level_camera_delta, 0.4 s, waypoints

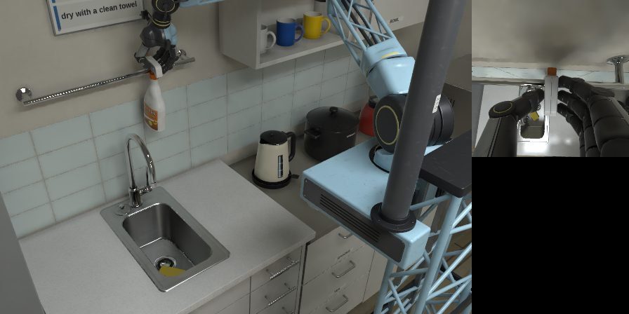R -281 562 1448, -27 90 35, 80 1 60, 22, tips 0 -23 176, 30 22 178, 0 23 178, -30 23 178. Camera 2040, 0 55 84, 100 0 0

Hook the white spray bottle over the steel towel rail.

R500500500500500500516t500489499i500509500m500509500r500508499
